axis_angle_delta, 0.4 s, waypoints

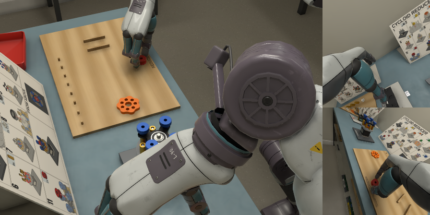R 539 -313 829, 1 1 -100, 73 68 2, 15, tips 22 33 153, 22 85 155, 9 54 92. L 734 277 1047, 0 0 -100, -100 0 0, 119, tips 22 14 152, 30 -130 154, 6 -130 154. Camera 824 528 1538, -27 -65 -72, -93 37 1

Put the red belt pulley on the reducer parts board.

right position: -0.1 -0.1 1.1; rotation: 0.44 0.02 -0.90 0.1; gripper: 2.8; thumb: -0.1 -1.0 0.1; index: 0.0 0.5 0.1; middle: 0.0 0.1 0.1
left position: 0.1 -0.1 0.0; rotation: 0.88 0.36 -0.30 0.1
